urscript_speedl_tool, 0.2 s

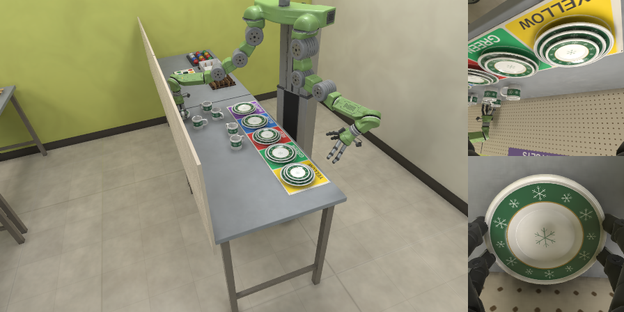R -463 1064 1923, 0 100 0, 42 0 -91, 106, tips 19 -62 148, 18 59 147, -18 60 147, -18 -62 147. L 417 945 1239, -65 74 14, -22 0 -98, 126, tips 19 101 127, 18 -102 129, -18 -102 128, -18 102 129. Base. Camera 1919, -4 61 79, 100 7 0

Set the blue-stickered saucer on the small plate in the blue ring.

speedl(in_tool([0.000, 0.000, -0.059, 0.00, 0.00, 0.00]), a=5) # right
rq_move(71) # right
set_thumb([0.000, 0.000, 0.000]) # right
set_index([0.000, 0.000, 0.000]) # right
set_middle([0.000, 0.000, 0.000]) # right
set_ring([0.000, 0.000, 0.000]) # right
speedl(in_tool([0.000, 0.000, 0.000, 0.00, 0.00, 0.00]), a=5) # left
rq_move(0) # left
set_thumb([0.000, 0.000, 0.000]) # left
set_index([0.000, 0.000, 0.000]) # left
set_middle([0.000, 0.000, 0.000]) # left
set_ring([0.000, 0.000, 0.000]) # left
set_base([0.000, 0.000, 0.00])
